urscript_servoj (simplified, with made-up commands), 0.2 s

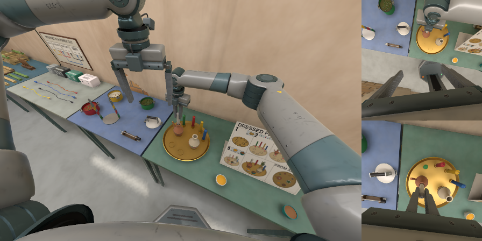R joints 86 3 -96 73 88 -83 90, 648 77 194, 0 0 -100, -34 -94 0, 18. L joints 117 38 -88 121 -63 94 -95, 455 149 471, 0 0 -100, 0 -100 0, 128. Torso joints 814. Base. Camera 135 10 737, 66 7 -75, 10 -99 0
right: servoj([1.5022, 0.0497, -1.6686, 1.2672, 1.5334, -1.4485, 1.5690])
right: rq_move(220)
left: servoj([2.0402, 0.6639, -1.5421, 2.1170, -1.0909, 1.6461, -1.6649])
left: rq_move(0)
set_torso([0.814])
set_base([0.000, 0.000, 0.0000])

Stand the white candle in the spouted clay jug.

right: servoj([1.4802, 0.0447, -1.6995, 1.2553, 1.5217, -1.4104, 1.5662])
right: rq_move(255)
left: servoj([2.0385, 0.6641, -1.5430, 2.1188, -1.0929, 1.6445, -1.6639])
set_torso([0.815])
set_base([0.000, 0.000, 0.0002])
